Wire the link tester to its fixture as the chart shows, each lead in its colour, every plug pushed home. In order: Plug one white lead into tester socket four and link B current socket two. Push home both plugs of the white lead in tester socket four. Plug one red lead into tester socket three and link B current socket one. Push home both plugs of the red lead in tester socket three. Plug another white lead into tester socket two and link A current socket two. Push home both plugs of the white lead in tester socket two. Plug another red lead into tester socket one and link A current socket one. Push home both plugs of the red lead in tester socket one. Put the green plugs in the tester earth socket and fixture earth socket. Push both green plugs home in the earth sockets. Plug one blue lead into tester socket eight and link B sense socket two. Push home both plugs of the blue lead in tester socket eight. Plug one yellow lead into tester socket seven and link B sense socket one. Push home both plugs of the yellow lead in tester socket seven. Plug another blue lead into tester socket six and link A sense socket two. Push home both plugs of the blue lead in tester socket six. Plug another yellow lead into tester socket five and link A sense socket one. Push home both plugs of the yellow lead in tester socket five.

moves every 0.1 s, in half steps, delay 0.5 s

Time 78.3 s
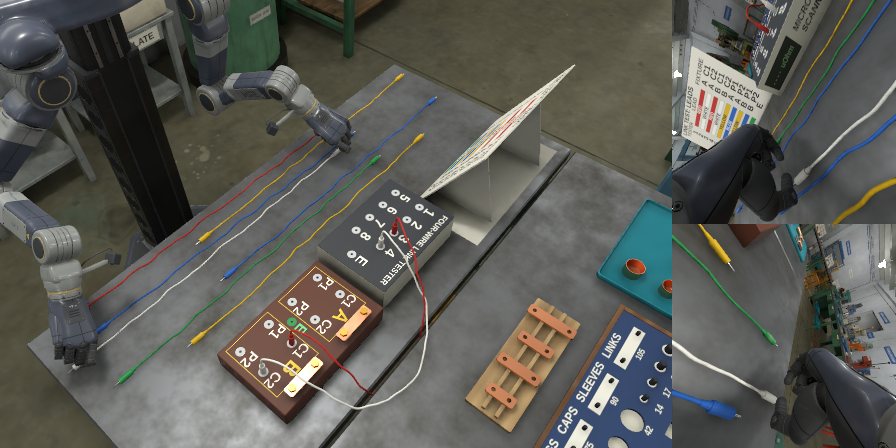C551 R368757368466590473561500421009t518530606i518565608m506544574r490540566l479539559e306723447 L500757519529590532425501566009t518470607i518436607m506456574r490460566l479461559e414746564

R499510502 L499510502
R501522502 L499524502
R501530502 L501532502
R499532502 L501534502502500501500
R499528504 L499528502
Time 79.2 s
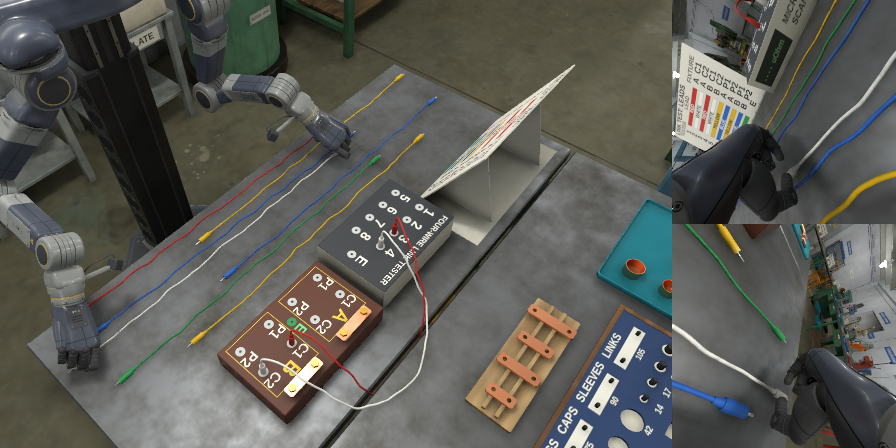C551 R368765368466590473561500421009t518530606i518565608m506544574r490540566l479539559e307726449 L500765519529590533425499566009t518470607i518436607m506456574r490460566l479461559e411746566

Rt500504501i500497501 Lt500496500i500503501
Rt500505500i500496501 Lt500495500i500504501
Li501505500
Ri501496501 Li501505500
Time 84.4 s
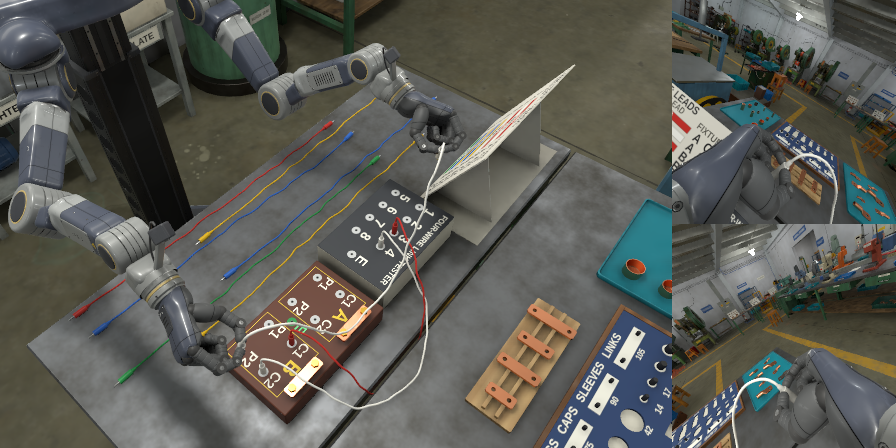C551 R472684336590544494492501400000t518537605i519557607m506545562r490543556l478542551e369689411 L552684431508544411400500491000t517464606i519443608m506455563r490457556l478458550e468706513

R549572563t501507497i502491494m500501499r500501499l500501499 L499564502t501491495i502510493r500499499
R546574566499502502500t501506498i502492495r500500499 L497564505t501492496i502509494
R542576569 L492562508500502500500
R535574569t501507497m500499501l500499501 L486562513502502501500m500500501
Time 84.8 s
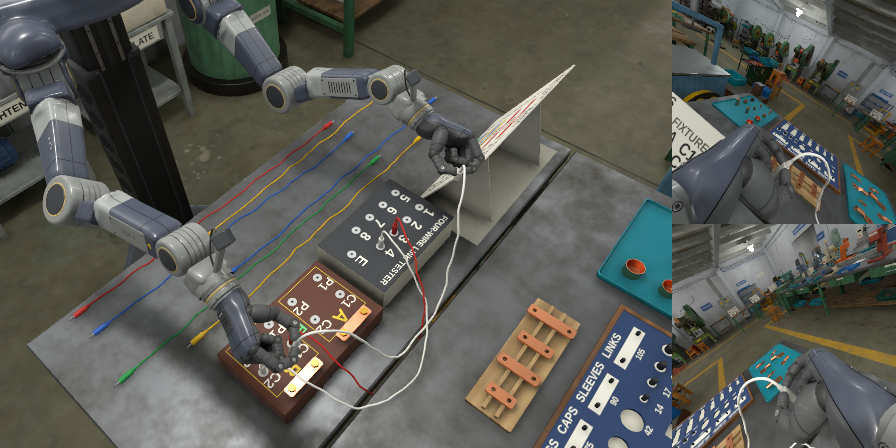C551 R488696344589544493492501400000t518537605i519557607m506545562r490543556l478542551e380693416 L558694427507544411400500492000t517464606i519443608m506455563r490457556l478458550e469704513

R524572573499500502500 L480564521
R510572577e499544527 L468566527
R487568579e477554523 L453562537
R463560577502500501500e457564522 L441556548502500499500
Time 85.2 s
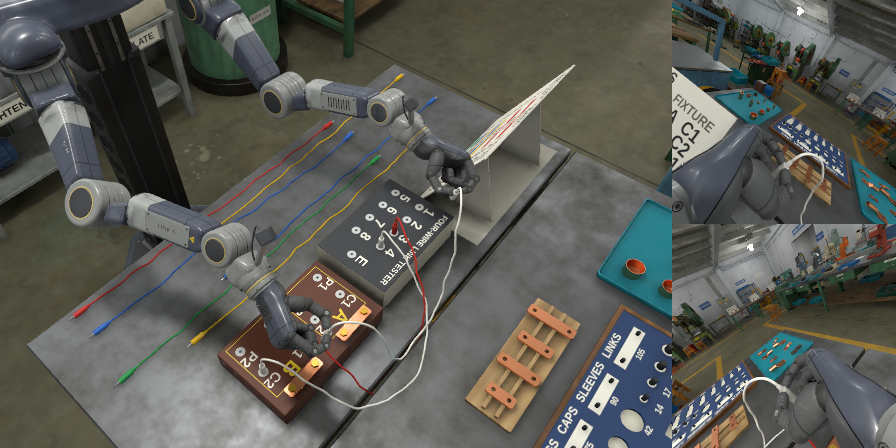C551 R499713358589545491490500400001t518536606i519557607m506546561r490543555l478543550e385701422 L558709428507545411400500492000t518464606i519443608m506455562r490456555l478458550e466711515

R454554562i501491494r500500501l501500500e454560523 L444554547t501491496i502510494r500501501
R459554543499500502500t501510495i502489493e463546523 L453554537502502501500t501489494i502512492
R473548524t501512493i502487491e477530517 L471546523t501486493i503514491
R485536510500500500500t500509495i500490493e487518511 L486536513t501490495i501511493r500500499
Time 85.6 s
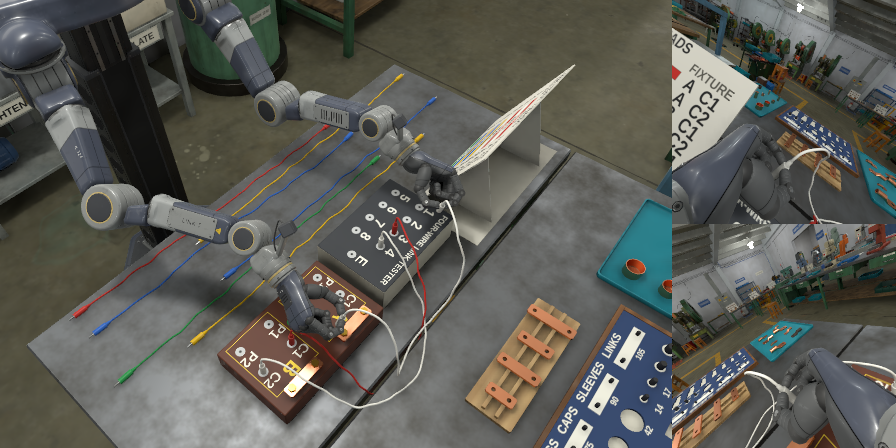C551 R501731377588546491490500400000t518536606i519557607m506545562r490543555l477542551e384712428 L550725435507546411400500492000t518464606i519443608m506455563r490456555l478458550e459723521

R493520504t501506497i496492494 L495520505t502492497i498509494
hold
Ri502492495
hold
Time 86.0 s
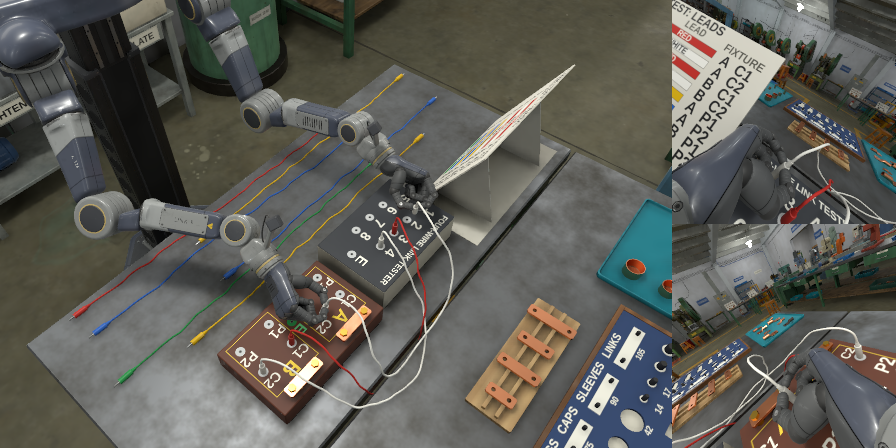C551 R493742385588547491490500401000t517537605i523557607m506545562r490543556l478542551e375723433 L541736442507547412400500492000t516464606i521444608m506455563r490457556l478458550e450733529

hold
R498498499
hold
R496498499
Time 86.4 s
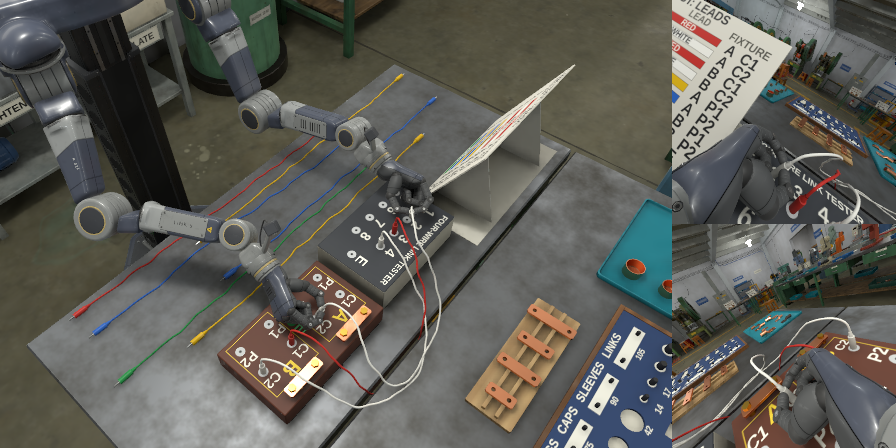C551 R493744385588547491490500401000t518536606i519557607m506545562r490543556l478542551e374724434 L541737442507547412400500493000t517464607i519443608m506455563r490457555l478458550e449734530

hold
hold
hold
R499502504494498498500 L498504501502500501500
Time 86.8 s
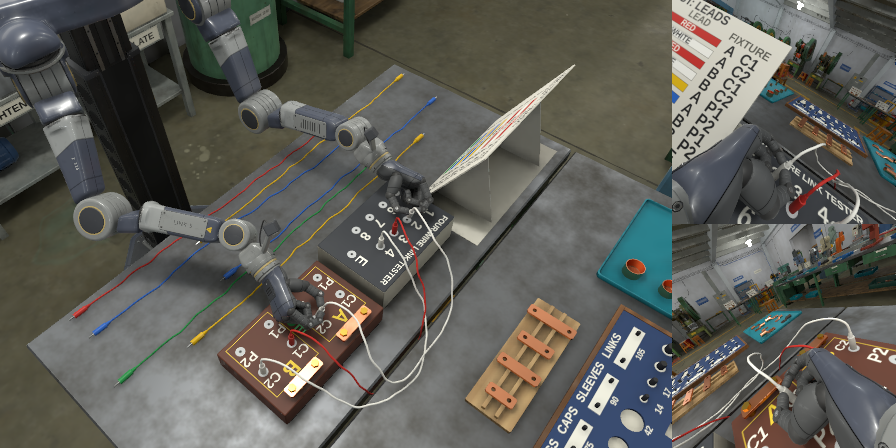C551 R493744385588547491490500401000t518536605i519557607m506545562r490543556l478542551e374724434 L541737442507547412400500493000t517464607i519443608m506455563r490457555l478458550e449734530

R498504508488496497500 L496508499506500500500
R496504507
R497500503 L498500499
hold
hold
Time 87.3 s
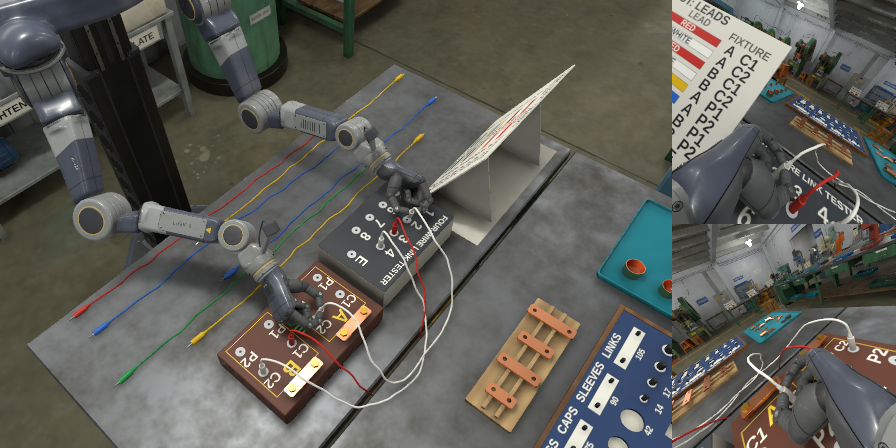C551 R493743385588547491490500400000t518536605i519557607m506545562r490543556l478542551e374725434 L541737442507547412400500493000t517465607i519443608m506455563r490457555l478458550e449734530

hold
hold
hold
R499498504
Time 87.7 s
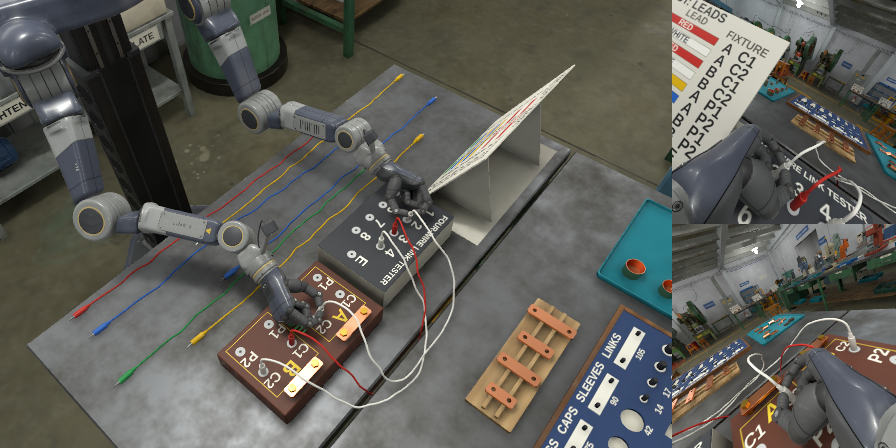C551 R492744386589545490492495400000t518536605i519557607m506545562r490543556l478542551e373726435 L541739442507550413400500493000t517465607i519443608m506455563r490457555l478458550e449734529

hold
hold
R498498501
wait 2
R496500499 L497500503
L495502503
R496502499 L497502503
L498502501
R498502501 L499502502
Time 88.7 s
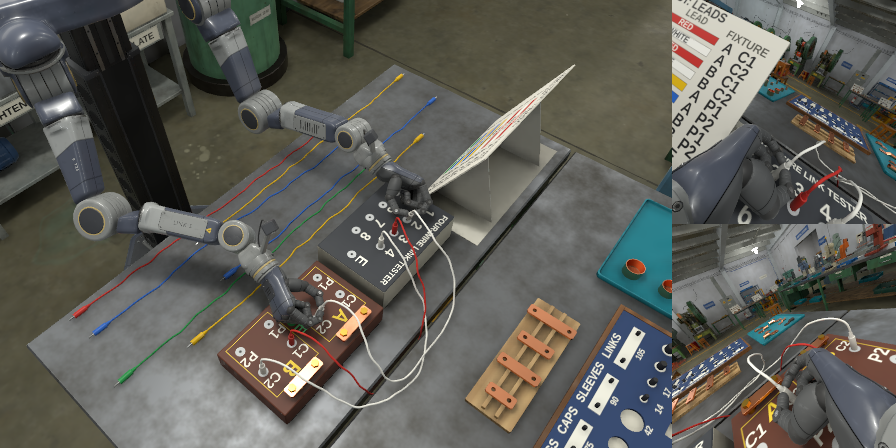C551 R492744386589545490492495400000t518536605i519557607m506545562r490543556l478542551e373726435 L540739442507550413400500493000t517465607i519443608m506455563r490457555l478458550e449734529

R498502501 L498502501
hold
hold
hold
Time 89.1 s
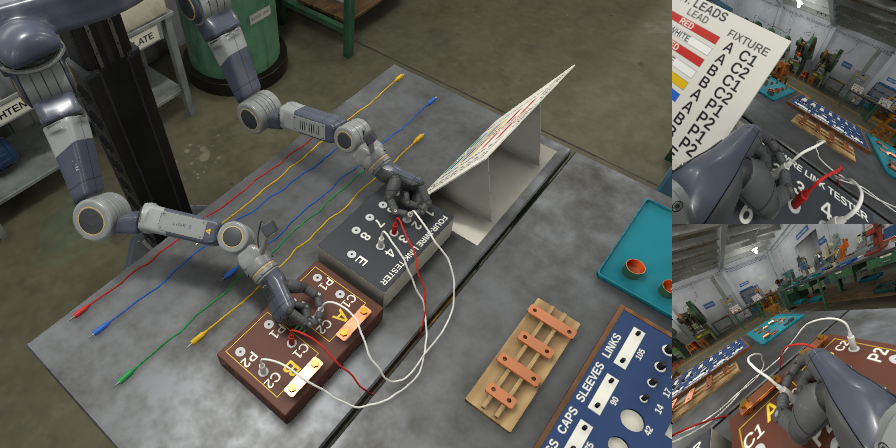C551 R492745385589545490492495400000t518536605i519557607m506545562r490543556l478542551e373726435 L540740442507550413400500493000t517465607i519443608m506455563r490457555l478458550e448734530

L499500502t502489494i502511492
Lt502491496i502509494
hold
hold
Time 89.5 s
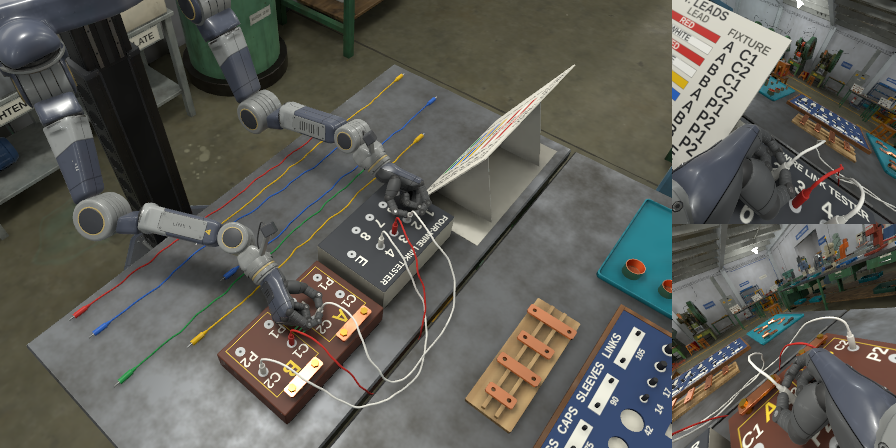C551 R492745385589545490492495400000t518536606i519557607m506545562r490543556l478542551e373726435 L540740442507550413400500493000t518465607i519443608m506455563r490457555l478458550e448734530

Lt500491496
hold
hold
R498500501 L498498501
